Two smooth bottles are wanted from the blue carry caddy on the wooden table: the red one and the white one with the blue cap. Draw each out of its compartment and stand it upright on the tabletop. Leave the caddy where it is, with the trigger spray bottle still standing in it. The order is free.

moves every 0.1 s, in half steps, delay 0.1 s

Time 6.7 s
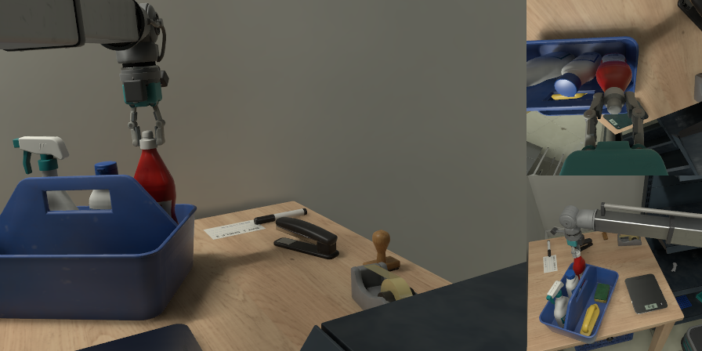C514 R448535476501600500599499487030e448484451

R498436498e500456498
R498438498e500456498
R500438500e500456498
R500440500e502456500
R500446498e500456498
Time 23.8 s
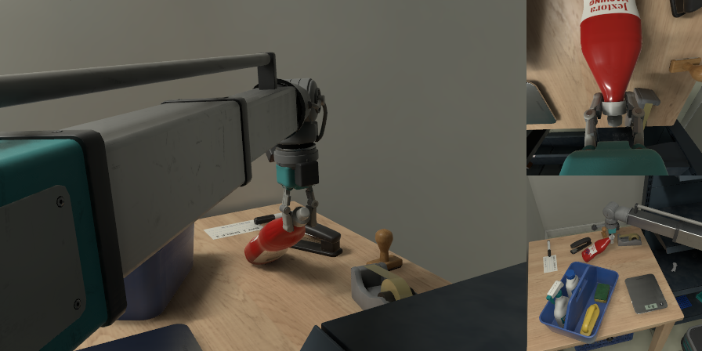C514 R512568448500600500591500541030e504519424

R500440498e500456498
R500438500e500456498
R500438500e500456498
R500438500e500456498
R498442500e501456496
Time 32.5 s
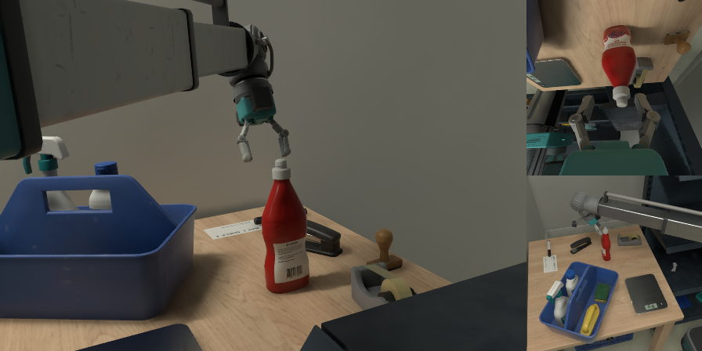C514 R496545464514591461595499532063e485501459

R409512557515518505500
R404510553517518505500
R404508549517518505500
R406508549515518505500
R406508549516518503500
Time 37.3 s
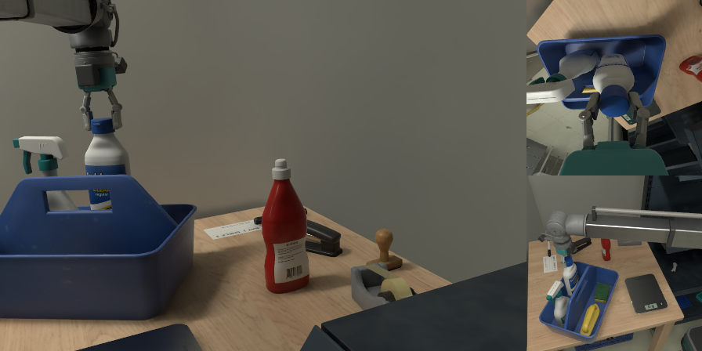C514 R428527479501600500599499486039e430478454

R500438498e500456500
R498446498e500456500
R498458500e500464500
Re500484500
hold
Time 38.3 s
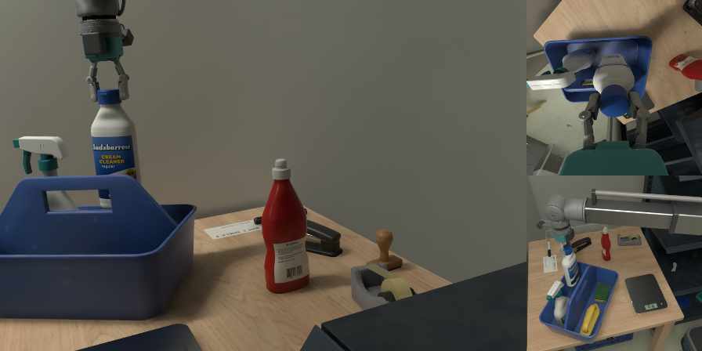C514 R437517480500600500599500486039e437468455

R601498505
R600498507
R600498507
R598498507
R598498507
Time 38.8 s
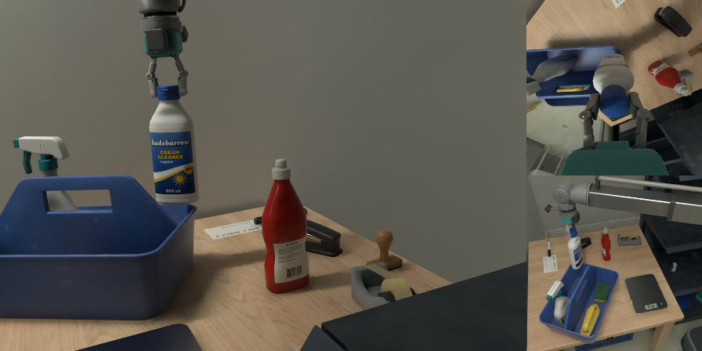C514 R464517482500600500599500486039e462468457

R596498506
R586498505
R572498504
R550498503
R536498502
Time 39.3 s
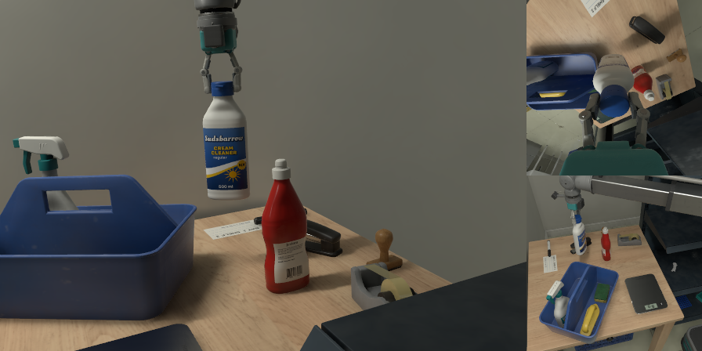C514 R485517483500600500599500486039e481468459

R516498499
R504498499
hold
hold
hold
hold
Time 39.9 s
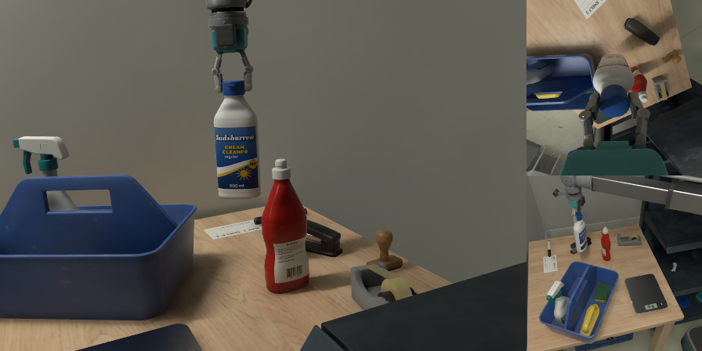C514 R487517483500600500599499486039e483468459

R498498498
hold
R498498498
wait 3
R500502498e500508500
R500512498e500518500
R500526498e500530500
R498538498e498538500
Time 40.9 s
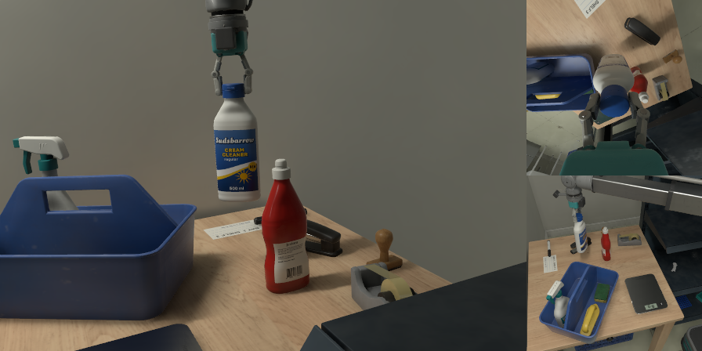C514 R487520483500600500599499486039e483471459

R498550498e498544500
R500554500e500546500
R500554500e500546500
R500552498e500544500
R498550498e500544500
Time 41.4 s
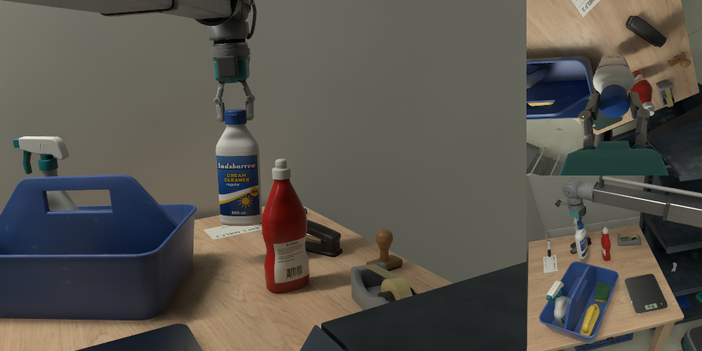C514 R487532483500600500599499486039e483483459

R500550498e500544500
R500552500e500544500
R500550498e500544500
R498550498e498544500
R498544498e500544500
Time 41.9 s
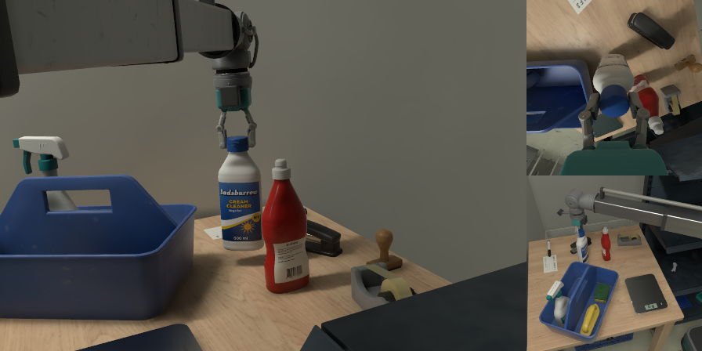C514 R487545483500600500599499486039e483496459

R500534500e500540500
Re500522500
hold
hold
R498498498
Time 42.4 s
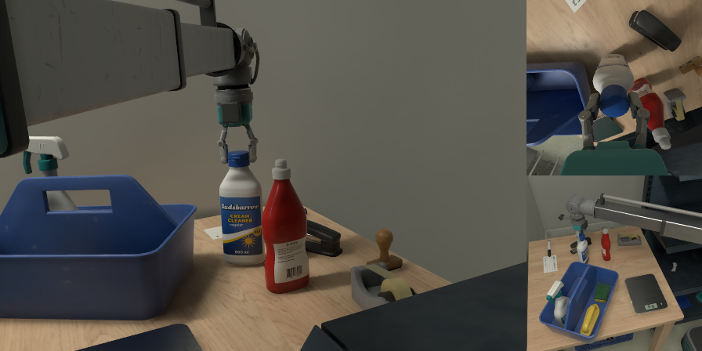C514 R487549483501600500599499486039e483500459

hold
hold
R500502498e500508500
R500506500e500512500
R500506500e500512500
Re500508500
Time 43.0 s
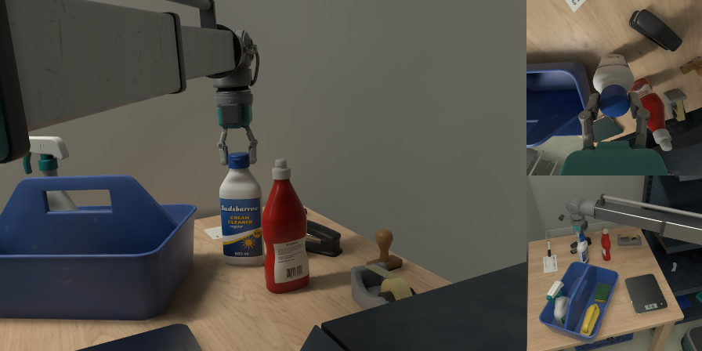C514 R487551483500600500599499486039e483502459

hold
hold
R500496500
hold
hold
hold
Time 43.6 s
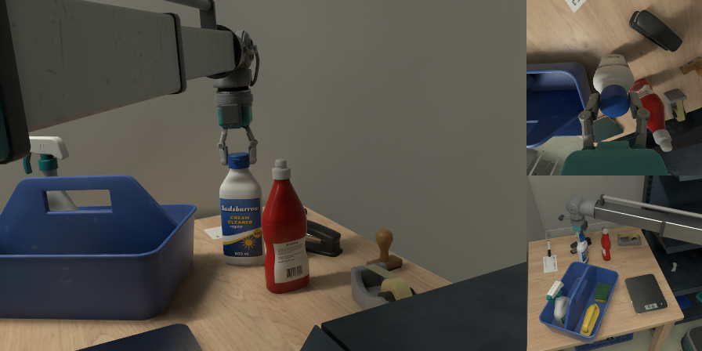C514 R487550483500600500599499486039e483501459

R500498498500500500517
R500502498
hold
R500502500
hold
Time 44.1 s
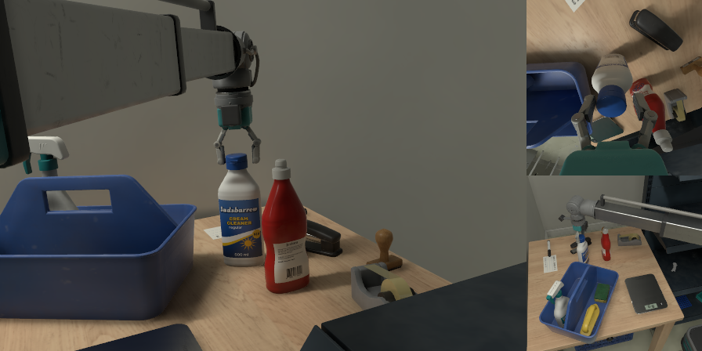C514 R487551483500600500599499486056e483502459

hold
hold
hold
hold
hold
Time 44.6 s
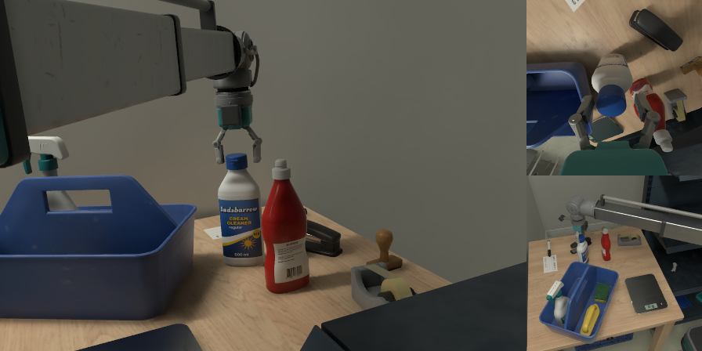C514 R487551483500600500599499486056e483502459

hold
R500496500
R500488500e500488500
R500472500e500474500
R500456500e500460500
R500444500e500454500
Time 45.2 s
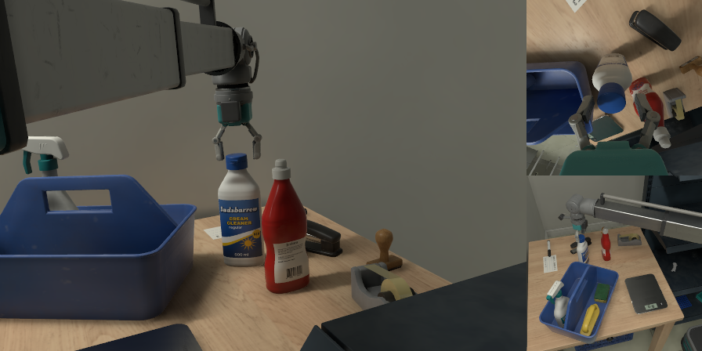C514 R487547483500600500599499486056e483497459

R500442500e500456500
R500440500e498456498
R500444500e498456498
R500442500e498456498
R500446500e500456498
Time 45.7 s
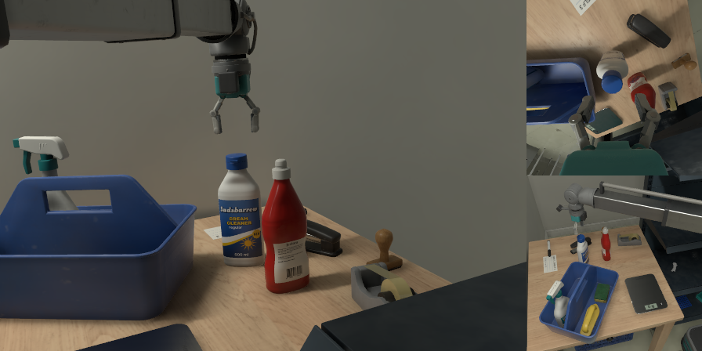C514 R487534483501600500599499486056e483484459

R500454500e500456498
R500472500e500472498
hold
R500502500
hold
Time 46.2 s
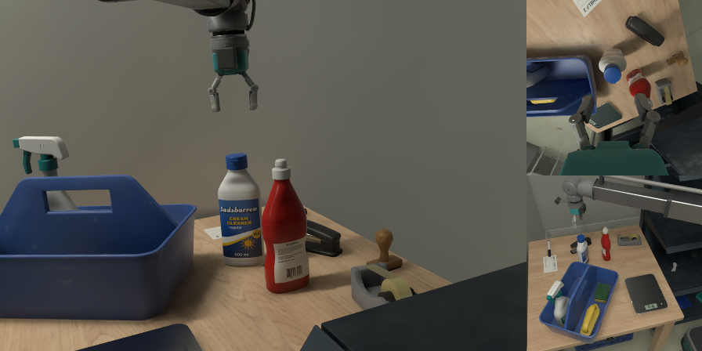C514 R487527483500600500599499486056e483478459

hold
hold
hold
hold
hold
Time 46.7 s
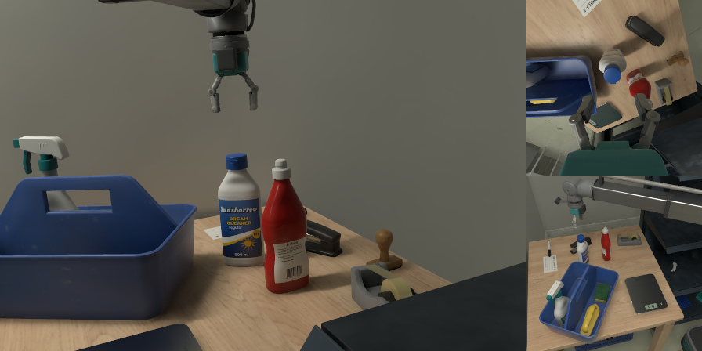C514 R487527483500600500599499486056e483478459

hold
hold
hold
hold
hold
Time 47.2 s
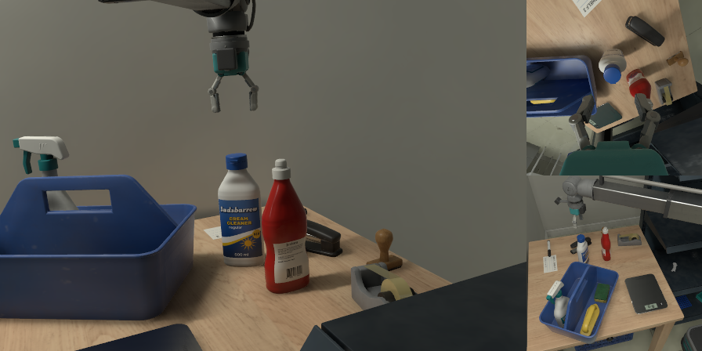C514 R487527483500600500599499486056e483478459

done
